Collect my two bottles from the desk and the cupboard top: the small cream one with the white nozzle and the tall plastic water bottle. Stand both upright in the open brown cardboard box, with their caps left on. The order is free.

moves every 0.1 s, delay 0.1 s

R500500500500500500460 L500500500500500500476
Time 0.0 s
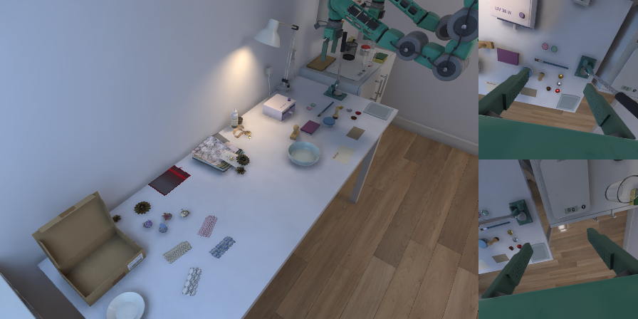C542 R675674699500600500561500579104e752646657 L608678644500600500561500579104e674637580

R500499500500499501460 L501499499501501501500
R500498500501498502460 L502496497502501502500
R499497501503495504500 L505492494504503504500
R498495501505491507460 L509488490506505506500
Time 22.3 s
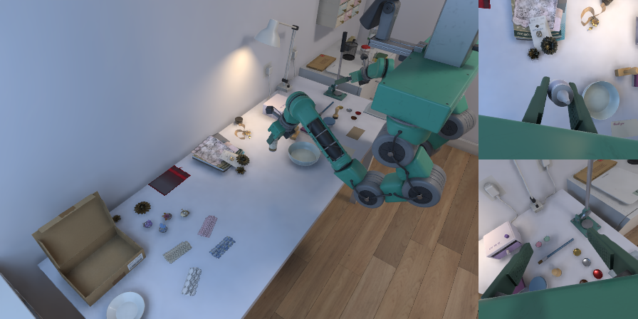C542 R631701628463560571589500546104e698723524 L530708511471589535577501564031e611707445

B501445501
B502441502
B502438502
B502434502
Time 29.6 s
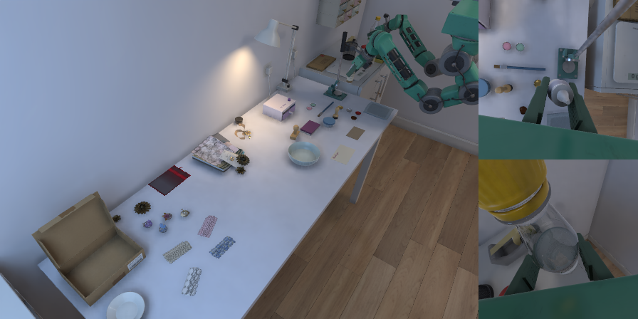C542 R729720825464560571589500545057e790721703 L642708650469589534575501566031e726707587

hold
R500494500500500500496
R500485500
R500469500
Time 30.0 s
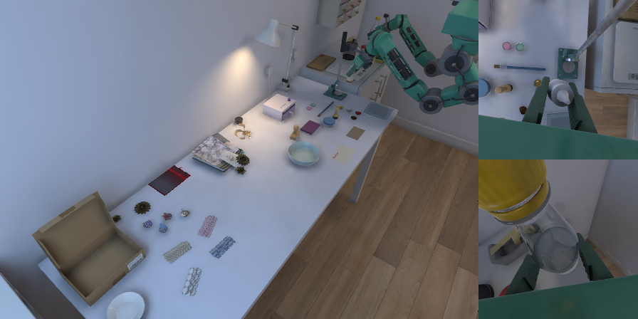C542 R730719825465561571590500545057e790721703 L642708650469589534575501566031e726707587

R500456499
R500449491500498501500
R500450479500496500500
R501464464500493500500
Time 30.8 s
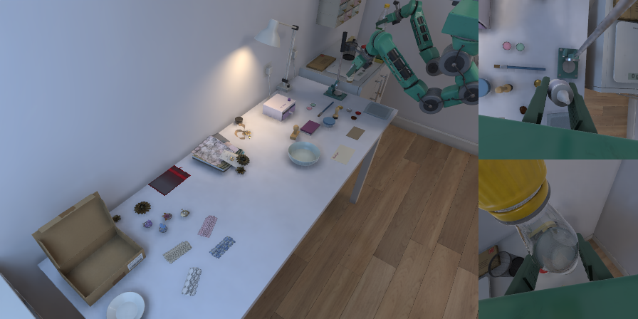C542 R730694803455560566583500556057e790718701 L643708650470589534575501566031e726707587

R501500441500489500500
R501499441500489500500e521506463
R500499441500489500500e522504463
R500499440500489500500e523503463
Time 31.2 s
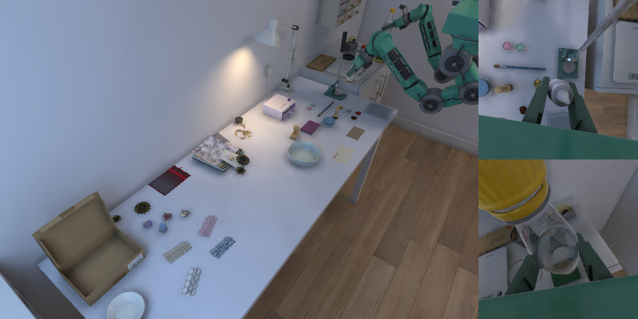C542 R730693779446560559573500568057e797722686 L642708650470589534575501566031e726707587

R501500442500489500500e524502464
R501499446500490500500
R501500454499492500500
R500500466499494500500
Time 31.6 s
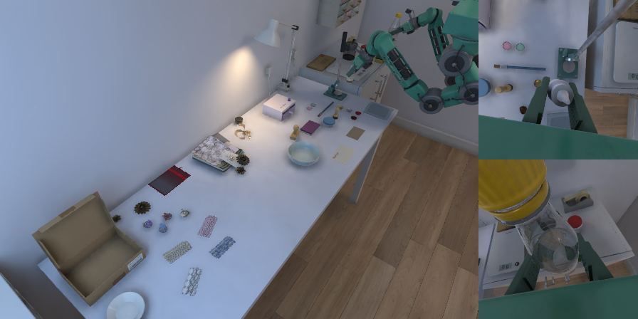C542 R730693757438560551564499577057e806722672 L643708650470589534575501566031e726707587

R500500479500496500500
R500500490
R500500497500499500500
R500499500
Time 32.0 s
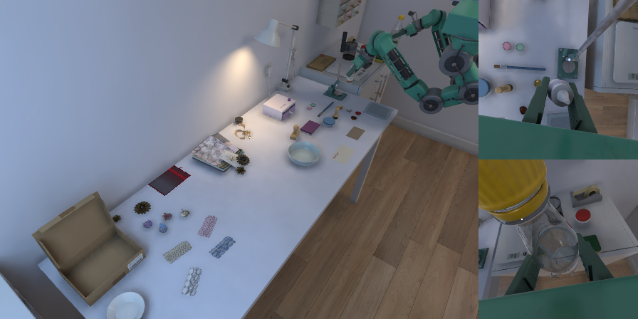C542 R730693749436560548560499580057e811722666 L643708650470589534575501566031e726707587

hold
hold
B500502500
B500506500
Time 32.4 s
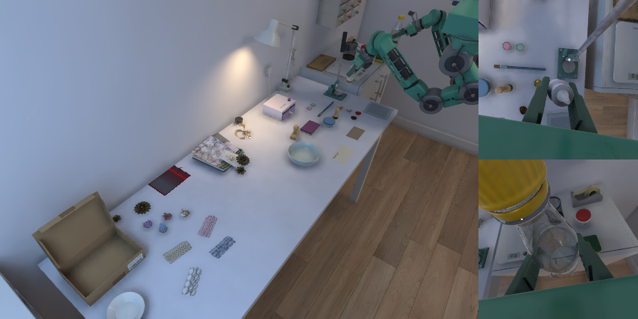C542 R730693749436560548560500580057e811722666 L643708650469589534575501566031e726707587

B500512500
B500518500
B500525499
B499531499
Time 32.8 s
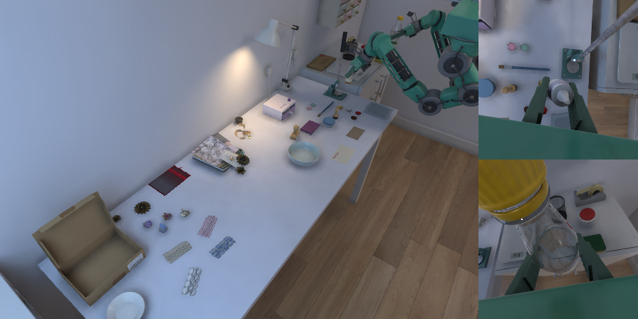C542 R727693746436560548560500580057e808722663 L640708647469589534575501566031e723707583

B499537499
B499543499
B500548499
B500553499
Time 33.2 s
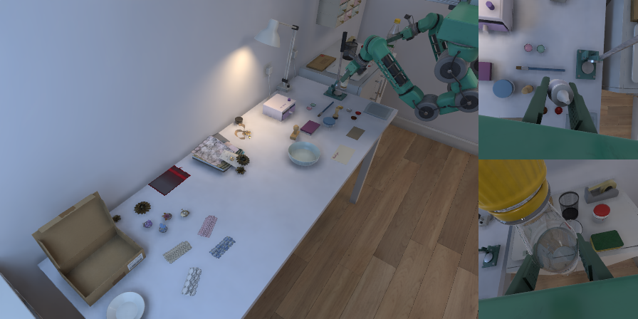C542 R717693733436560548560500580057e800722651 L630708633470589534575501566031e714707572

B500557499
B499562499
B499566499
B499569499
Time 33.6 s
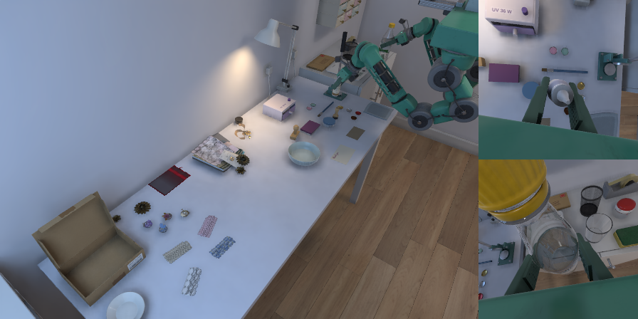C542 R702693714436560548560500580057e785722633 L614708615470589534575500566031e700707554

B499570498
B499574498
B499575498
B500576499
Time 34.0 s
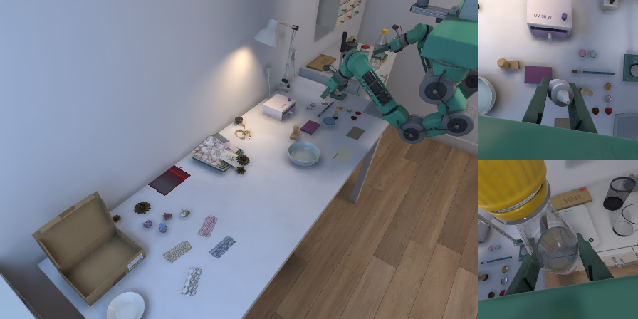C542 R684693690437560548560500580057e767722609 L596708592470589534576500566031e681707531

B500576499
B499578499
B499576498
B499576498
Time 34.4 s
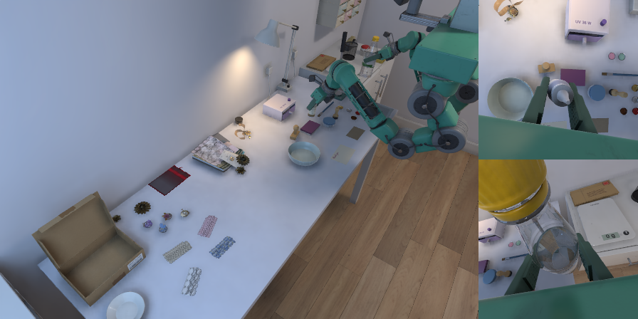C542 R664693665437560549561500579057e747722584 L575708567470589534576501565031e661707506

B499573498
B499571499
B499569499
B500566499
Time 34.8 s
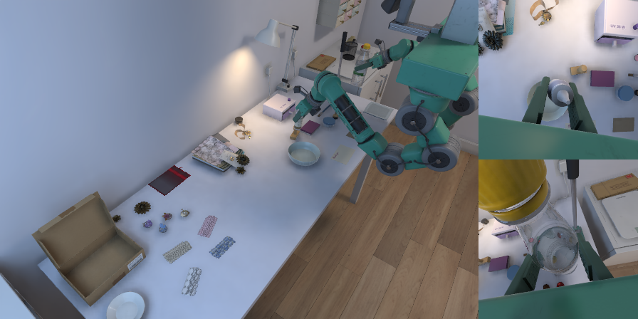C542 R646693642437560549561500579057e728722560 L557708544470589534576501565031e641707482

B500563499
B499558499
B499553499
B499548499
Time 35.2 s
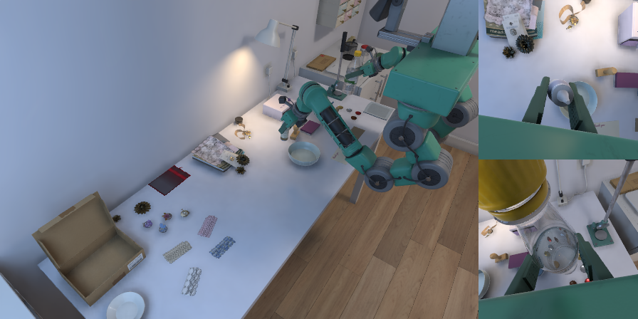C542 R630693622437560549561500579057e711722540 L540708525470589534576501565031e625707462

B499543499
B499538499
B499532499
B499526499
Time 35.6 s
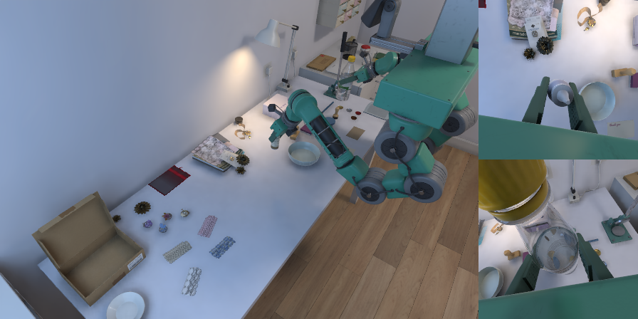C542 R619694609437560549562500579057e700722525 L530708511470589534576501564031e613707448

R501499501 B499519500
B500513500
hold
B500504500
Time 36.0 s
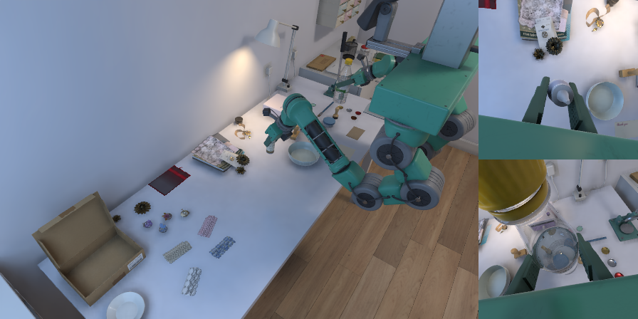C542 R615694603437560549562500579057e695722518 L525708506470589534577501564031e607707441

B500506500
B499513500
B499520500
B499526500
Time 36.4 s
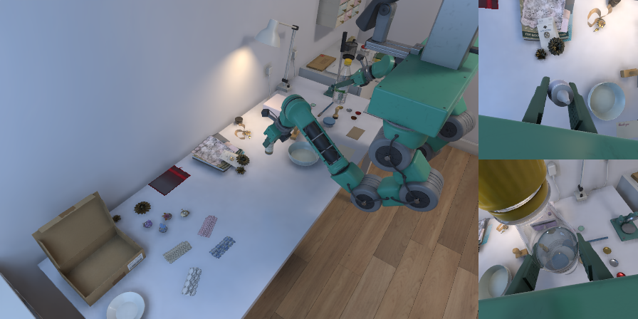C542 R613693601437560549562500579057e693722516 L523708504470589534576501564031e606707439

B499532500
B499538500
B499544500
B498548500
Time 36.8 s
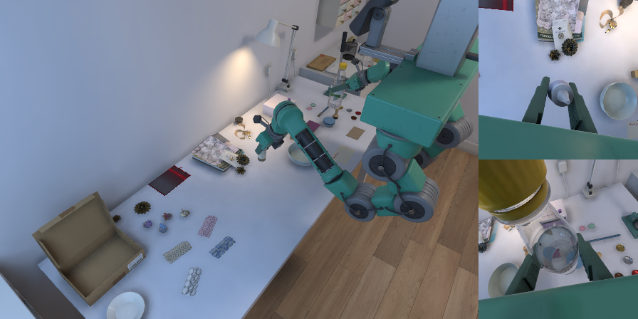C542 R606693592437560549562499579057e685722506 L516708494470589534576500564031e598707429

B498553500
B498557500
B498562500
B498565500
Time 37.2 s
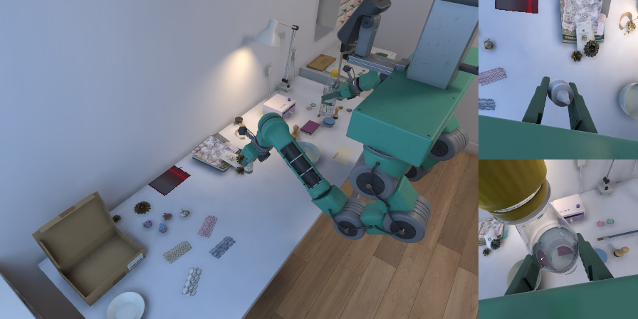C542 R591693572437560549562500579057e672722489 L501708475470589534576501564031e584707412

B498568500
B497571500
B497573500
B497576500
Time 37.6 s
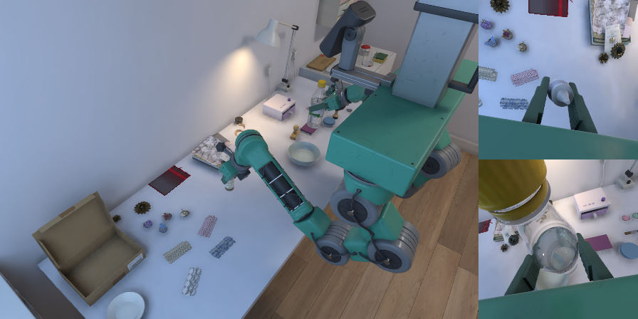C542 R573693550437560549562500579057e654722467 L483708452470589535577500564031e567707390

B498576500
B498577500
B497577501
B497576501
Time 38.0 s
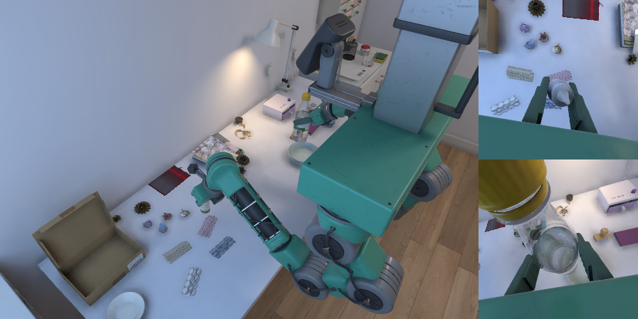C542 R553693524437560549562500579057e634722442 L463708427470589534577501564031e547707365

B497575500
B498575500
B498572500
B498570500
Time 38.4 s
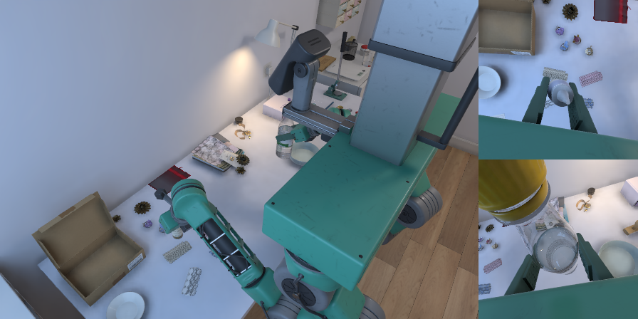C542 R533694499437560549562500579057e615722417 L443708402470589534576501564031e528707340

B498566500
B498563500
B498560500
B498555500
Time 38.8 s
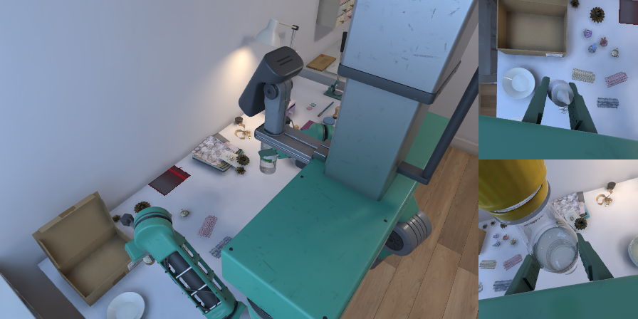C542 R516694478437560549562500579057e597722395 L426708380470589534576501564031e510707318

B498550500
B498545500
B499539500
B499534500
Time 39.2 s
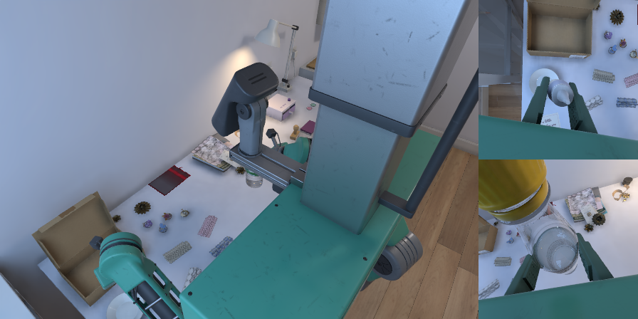C542 R504694462437560549562500579057e584722378 L414708364470589534576501564031e497707301

B499528500
B499522500
B500516500
B500509500
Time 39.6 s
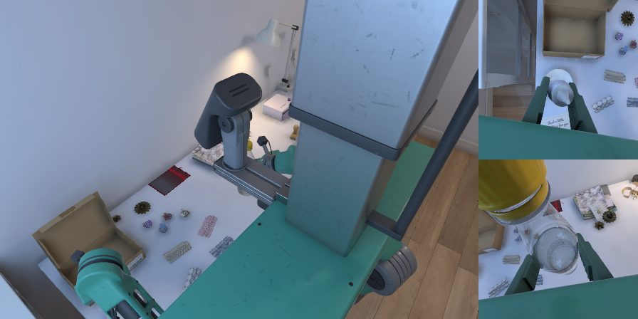C542 R497694454437560549562500579057e577722369 L407708356470589534576501564031e490707291

hold
hold
hold
hold
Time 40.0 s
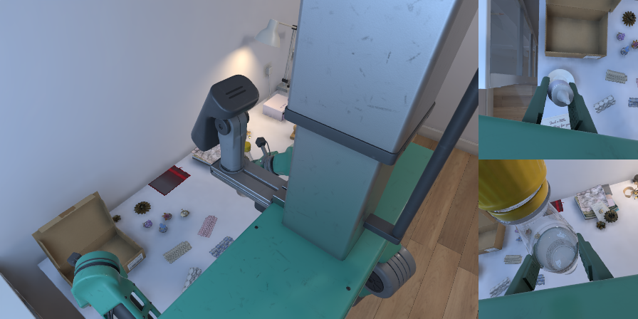C542 R496693452437560549562500579057e575722367 L406708355470589534576500564031e488707290

hold
R495500497500499500500 L496500504
R489500494500498500500 L491501510e489502508
R478501488500497500500e499501505 L481502520500499500500e478504516
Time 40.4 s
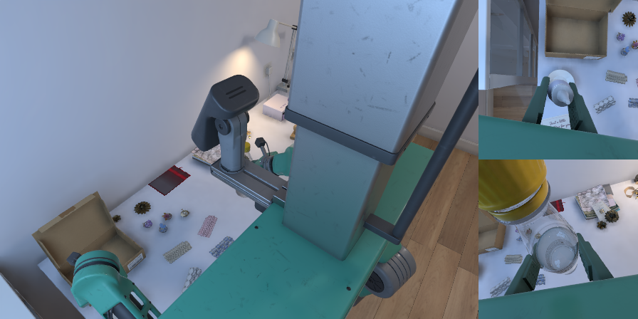C542 R495694452437560549561500579057e575722367 L406708355470589534576501565031e488707290

R468502483500495500500 L473502529500498500500
R458504478500493500500 L466502536500498500500
R453504475500492501500 L463504539501497500500
R451505473500492501500 L462505540501497501500
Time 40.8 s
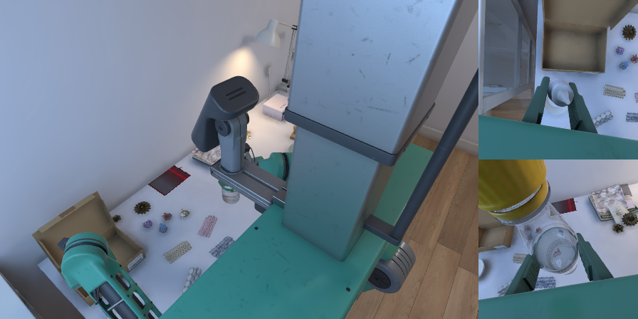C542 R481695444434561544555499583057e574723371 L394709368470590533575500566031e477707298

R451505473500492501500 L463508540501498501500
R451505472500492500500 L467516536501498501500
R451505473500492500500 L472526530
R451505472500492500500 L480537520
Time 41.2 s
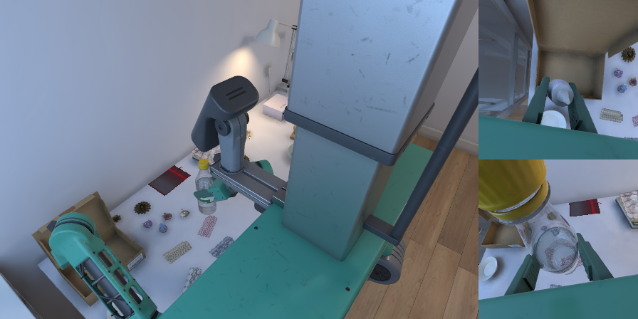C542 R461698434429560537546499589057e568724377 L380714383469589533573500569031e465704309

R452506473499492501500 L488542512
R452505473499492501500 L495544505
R452505473500492500500 L498543502500499500500
R452504473500492500500 L499533501e506508495
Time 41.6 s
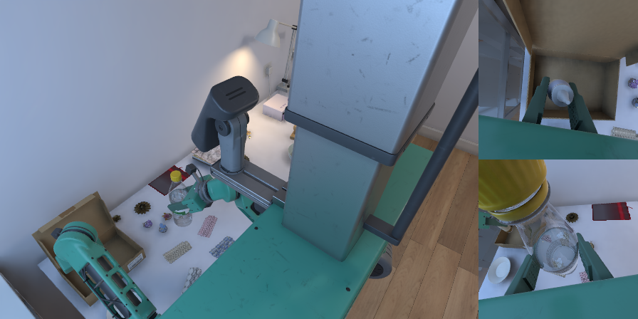C542 R441700423425560529536500593057e558723381 L376730388469589533572500569031e463708311

R452505473500492500500 L499521501e505503496
R455505475500493501500
R462504479500494501500 L500504500
R473502485500495500500
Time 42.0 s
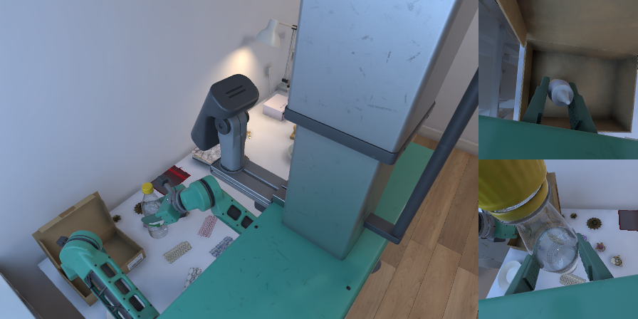C542 R422702413423560521527500596057e546721383 L376738388468589532572500570031e465710310

R484500492500497500500
R492499497
hold
hold
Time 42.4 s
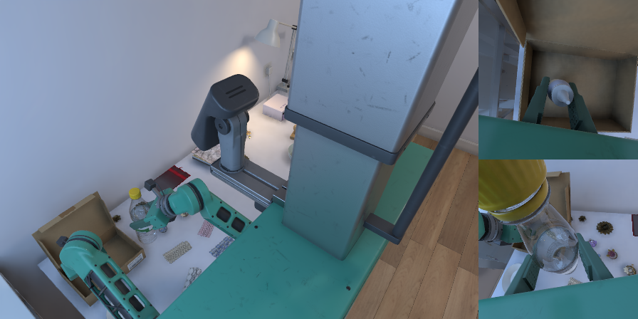C542 R416703409422560518523500597057e541720383 L376738388468589532572500570031e465710310

hold
hold
hold
R500499501
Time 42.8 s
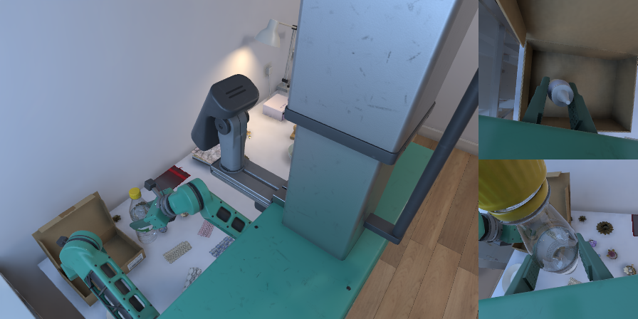C542 R416703409422560518523500597057e541720383 L376738388468589532572500570031e465710310

hold
R500499501
hold
hold
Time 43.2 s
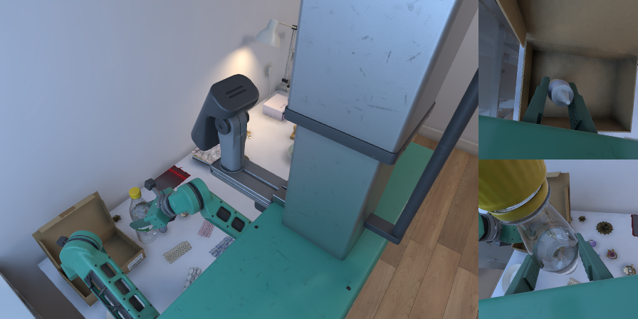C542 R416703410422560518523500597057e541720383 L376738388468589532572500570031e465710310

L500501500
L500503500
L500505500
L499505500
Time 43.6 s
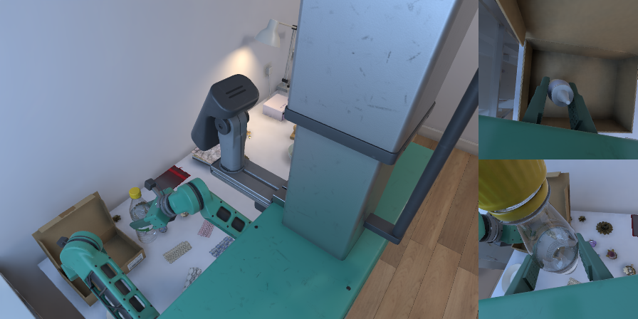C542 R416703410422560519523500597057e541720383 L376739388468589532572500570031e465710309

L499505500
L499505500
L500500500
hold
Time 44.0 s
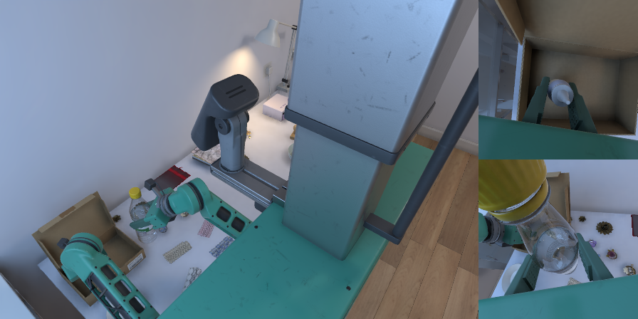C542 R416703410422560518523500597057e541720383 L376740388468589533572500570031e465711309

hold
hold
hold
hold
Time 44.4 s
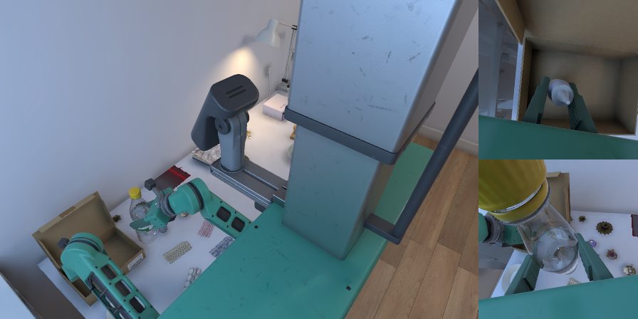C542 R416703410422560518523500597057e541720383 L376740388468589533572500570031e466711309

L500500501500500500527
hold
hold
hold
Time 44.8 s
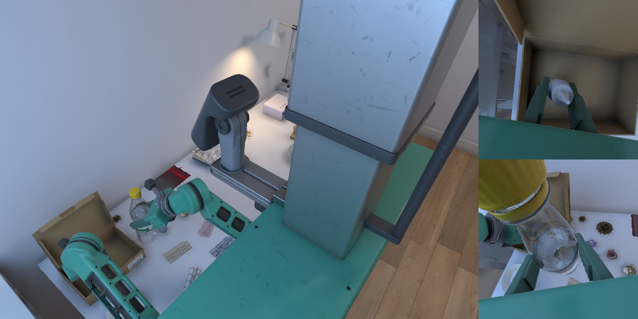C542 R416703410422560518523500597057e541720383 L376740388468589533572500570031e465711309

hold
hold
hold
hold
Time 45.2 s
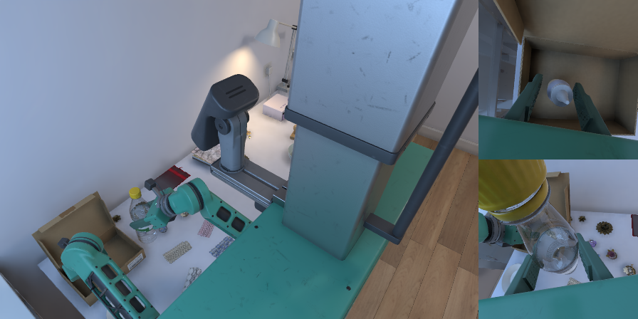C542 R416703410422560518523500597057e541720383 L376740388468589533572500570058e465711309

L500499500
R495499499 L501496498
R488499497 L503490496
R475499494 L507481492
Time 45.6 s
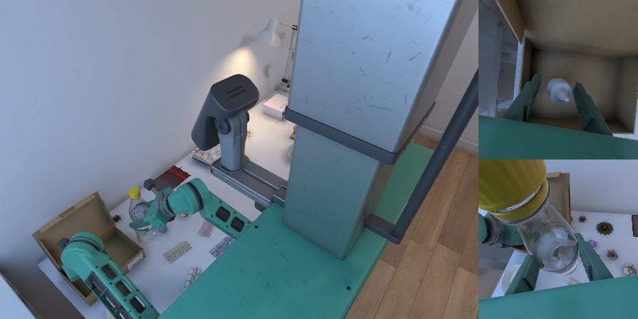C542 R415703409422560518523500597057e540720383 L376739388468589533572500570058e466711309

R464499492 L511471489
R454501491 L514464484
R451506489 L516459481
R458517491 L517461475
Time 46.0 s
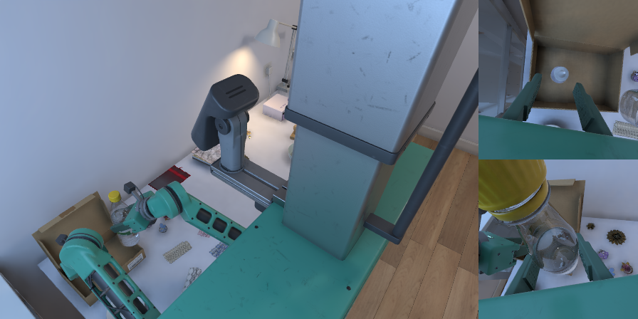C542 R400704407423560519523500597057e531716383 L381727382468589533572500570058e468710307

R471529493 L518464469
R485538497 L519470463
R494540499 L518474460
R498532500 L516479461
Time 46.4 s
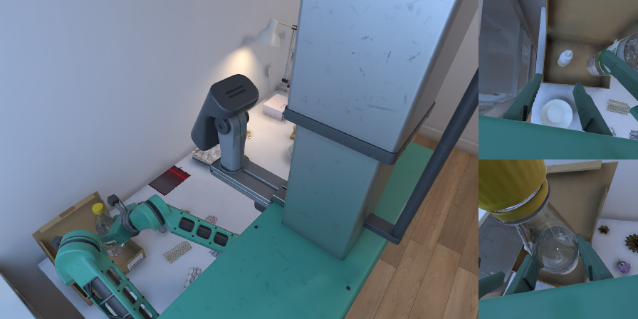C542 R389716404422560519523500597057e524714383 L388713369468589533572500570058e472708302

R499521501 L513482465
R499508501 L509487474
Re501502500 L505491484e508494493
R500499500 L503496493
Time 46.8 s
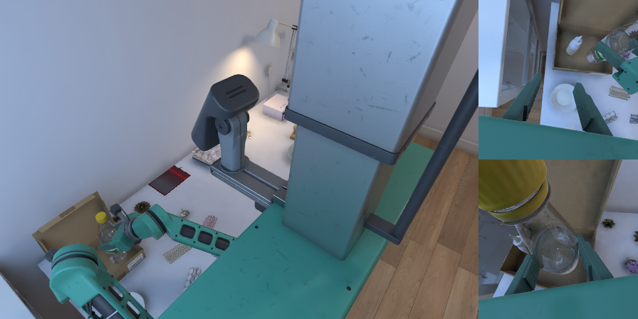C542 R388724405422560518523500597057e526717383 L393707357468589533572500570058e477707297

hold
hold
hold
hold
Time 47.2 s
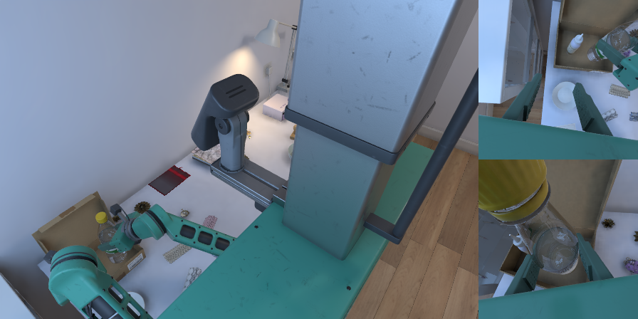C542 R388724405422560519523500597057e526717383 L393706356468589533572500570058e478706296

hold
R499499500
hold
hold
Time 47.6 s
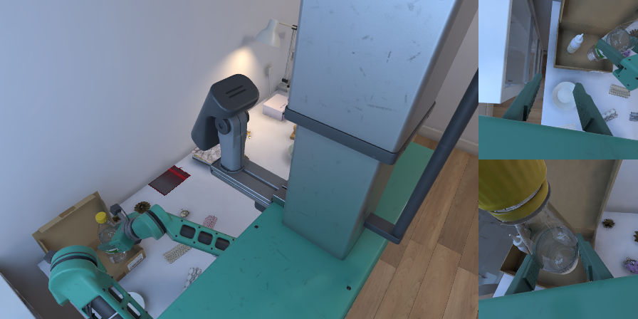C542 R388724405422560519523500597057e526717383 L393706356468589533572500570058e478706296

R500499499
hold
hold
hold
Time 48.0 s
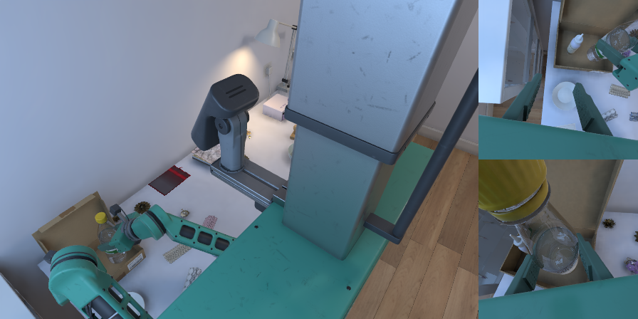C542 R388724404422560519523500597057e526717383 L393706356468589533572500570058e478706296

R500501501
R500503500
R500505500
R500504500
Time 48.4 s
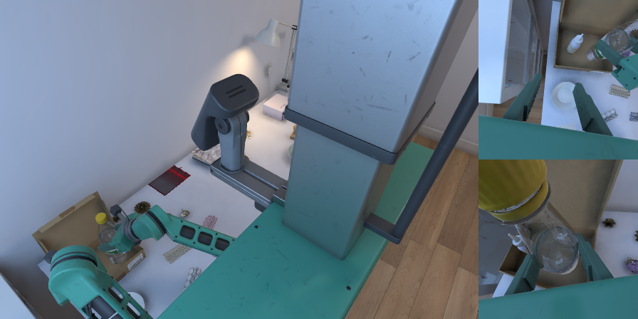C542 R388725404422560518523500597057e526717383 L393706356468589533572500570058e478706296

R500505500
R500505500
R500505500
R500499500
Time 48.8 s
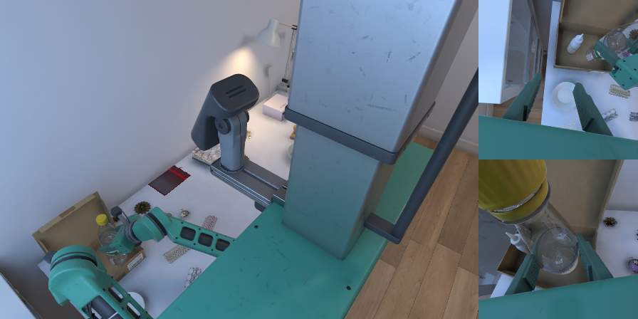C542 R388726404422560519523500597057e527717382 L393706356468589533572500570058e478706296

hold
hold
hold
hold
